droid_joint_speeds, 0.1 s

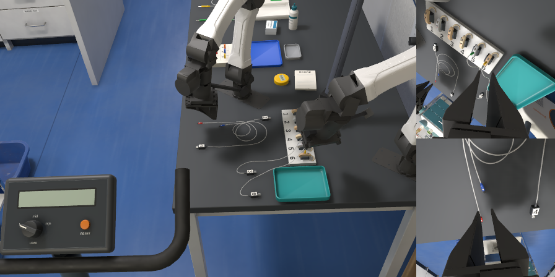R joints 2 -16 133 59 95 51, 245 -274 54, 8 -9 -99, 75 66 0, 18. L joints 40 -6 115 60 65 6, 199 87 114, -13 -43 -89, 56 71 -43, 17. Camera 1022 443 1034, -50 -49 -72, -63 77 -8

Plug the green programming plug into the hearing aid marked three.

[0.00, 0.00, 0.00, -0.01, 0.01, 0.00, 0.76, 1.01, 0.19, -0.30, -0.02, 0.73, -0.32, 0.77]
